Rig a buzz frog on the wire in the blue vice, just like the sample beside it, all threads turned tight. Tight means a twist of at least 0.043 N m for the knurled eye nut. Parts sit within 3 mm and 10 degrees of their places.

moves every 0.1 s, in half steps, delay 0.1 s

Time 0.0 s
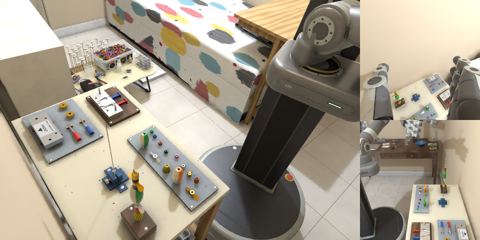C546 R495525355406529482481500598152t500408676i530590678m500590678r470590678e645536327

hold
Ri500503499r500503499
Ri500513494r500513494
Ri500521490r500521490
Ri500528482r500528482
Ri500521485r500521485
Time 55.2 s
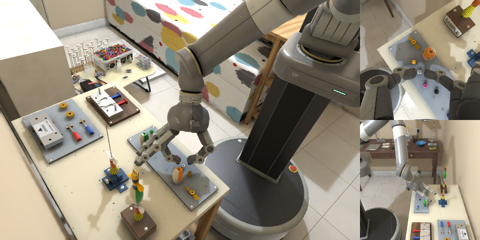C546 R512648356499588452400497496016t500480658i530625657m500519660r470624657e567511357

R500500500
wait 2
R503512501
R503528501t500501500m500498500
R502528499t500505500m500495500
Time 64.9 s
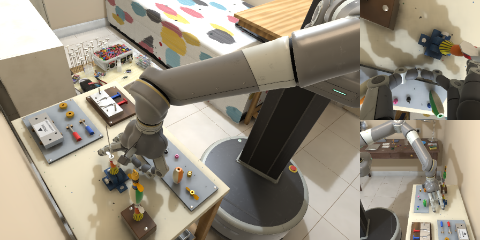C546 R482652353487599499415490551005t500483657i530614666m500511660r470612666e576537339

R500428500t500505498i500493505r500492505
R503420501502502499500i500494504m500492496r500492505
R503436501502514499500t500506497m500491495r500492505
R505462503500528500500t500506497m500490495r500492504
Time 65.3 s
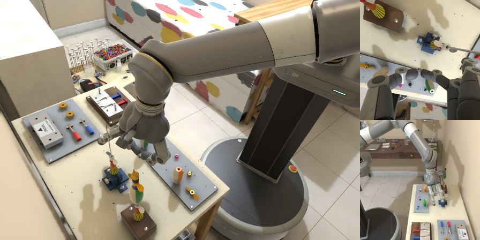C546 R482636353487599499416489553005t500484658i530606671m500511660r470603672e580528340

R507484502499534498500i500498501
R509494501499536498500
R507498502502536499500i500498501r500498501
R509500501502536499500i500498501r500498501e515530482
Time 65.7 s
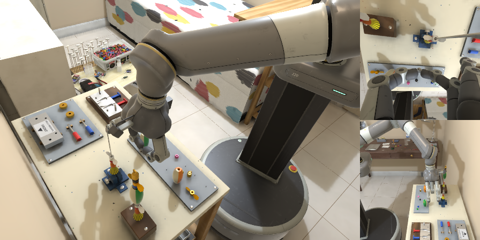C546 R483632354488599502433490573004t500484658i530604673m500511660r470596676e583529339

R509500501500536500500
R508500504500536500500i500497501
R508498504500536500500
R509500501500536500500i500497501
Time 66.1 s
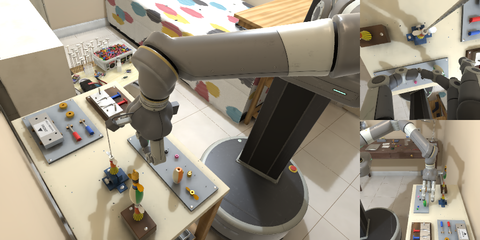C546 R485632354489599506456490589004t500484658i530601674m500511660r470595676e586534336

R507498502500536500500i500496502
R508498504500536500500
R509498503500536500500i500496502
R509500501500536500500
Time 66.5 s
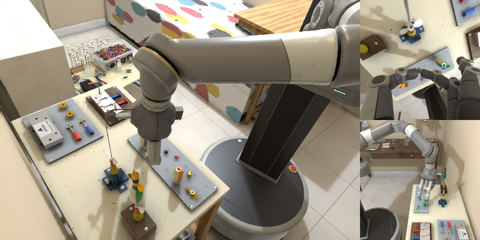C546 R487631355491599509483490598004t500484658i530597676m500511660r470595676e588538334

R509500501499536498500e504526492
R508498504499536498500e500526494
R508498504502536499500
R509498501500536500500
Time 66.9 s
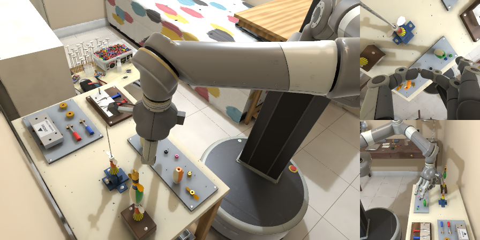C546 R489631355494599511511490599004t500484658i530595676m500511660r470595676e589543332

R509500501500536500500
R508500504500536500500
R507498502500536500500
R507498502500536500500
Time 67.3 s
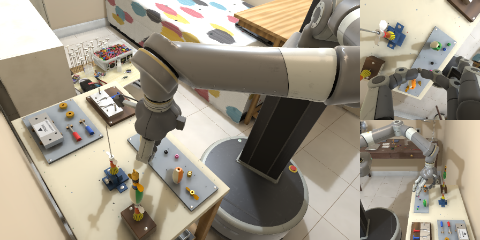C546 R491631356497599512539490592004t500484658i530595676m500511660r470595676e590547331

R509498503499536498500
R509498503499536498500
R507498502500536500500
R507500502500536500500
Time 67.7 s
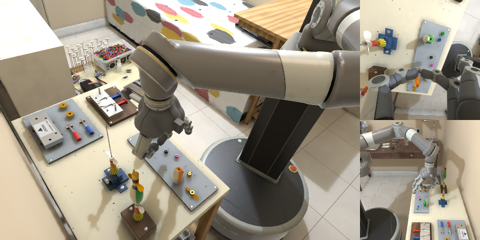C546 R493630356501599512563490577004t500484658i530595676m500511660r470595676e589550331

R507500502500536500500
R508498504500536500500e499518498
R509498503499536498500
R509498501499536498500
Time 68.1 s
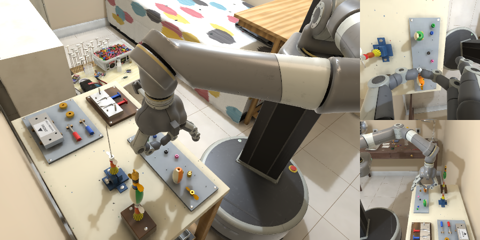C546 R495630357504599511582490556004t500484658i530595676m500511660r470595676e589553331

R507498502502536499500
R507504502502534499500
R504524501500524500500
R503546501500514500500
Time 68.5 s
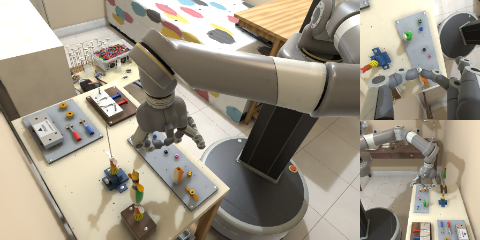C546 R497631357508599510594489532004t500484658i530595676m500511660r470595676e588556330

R503554501500506500500
R502554499e497542499
R501554502
R500552500
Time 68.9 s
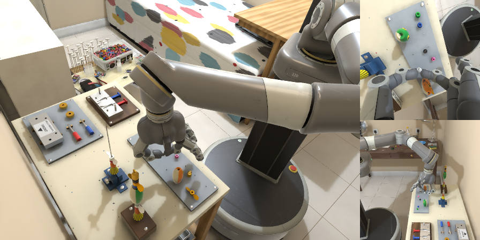C546 R497643357508599510595489528004t500484658i530595676m500511660r470595676e588565330

R500546500
R500538500
R500526500
R500514500
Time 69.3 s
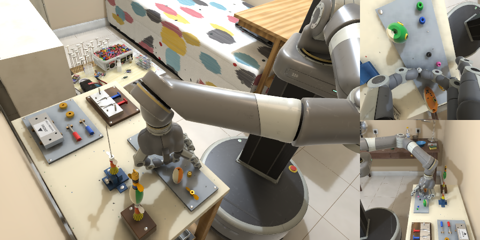C546 R497652357508599510595489528004t500484658i530595676m500511660r470595676e588572330

hold
hold
hold
Rt500503498m500496498r500499501
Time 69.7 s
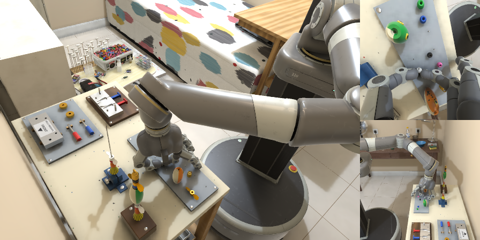C546 R497653357510599510595488528004t500484658i530595676m500511660r470597675e586572331

Rt500499500m500501500r500500501
Rt500498500m500502500r500499500
Rt500497500m500503500r500499500
Rt500495500m500504500r500499500
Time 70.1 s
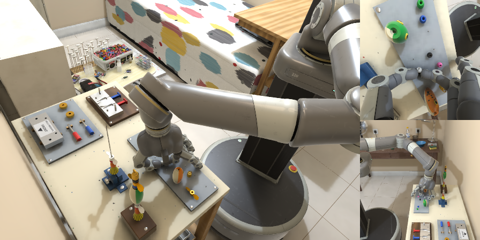C546 R497653357509599510595488528006t500483657i530595676m500512660r470599674e587572331

Rt500494500i500508496m500508500r500505497
R500502500499502503500t500494501i500517491r500508496
Rt500495501i500517490m500505500r500516490
R500500500501500502500t500495501i500516490r500518487
